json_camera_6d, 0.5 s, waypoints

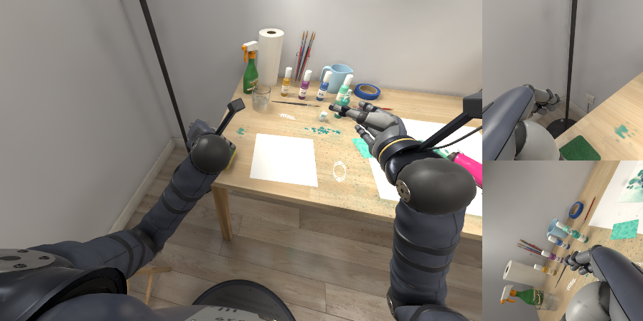R 236 -115 416, -53 -61 59, 81 -17 56, 96, tips 15 -12 123, 21 106 124, 4 106 125, -13 107 122, -28 104 102. L -71 -71 566, 30 5 95, 80 54 -28, 96, tips 15 10 124, 21 -103 125, 4 -103 125, -12 -104 121, -28 -102 103. Camera 528, 0 -64 -77
{"right": {"position": [0.236, -0.115, 0.416], "rotation": [0.241, -0.776, -0.583, 0.813, -0.167, 0.558], "gripper": 0.096, "thumb": [0.015, -0.012, 0.123], "index": [0.021, 0.106, 0.124], "middle": [0.004, 0.106, 0.125], "ring": [-0.013, 0.107, 0.122], "little": [-0.028, 0.104, 0.102]}, "left": {"position": [-0.071, -0.071, 0.566], "rotation": [0.524, -0.842, -0.126, 0.796, 0.537, -0.280], "gripper": 0.096, "thumb": [0.015, 0.010, 0.124], "index": [0.021, -0.103, 0.125], "middle": [0.004, -0.103, 0.125], "ring": [-0.012, -0.104, 0.121], "little": [-0.028, -0.102, 0.103]}}

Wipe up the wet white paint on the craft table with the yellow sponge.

{"done": true}
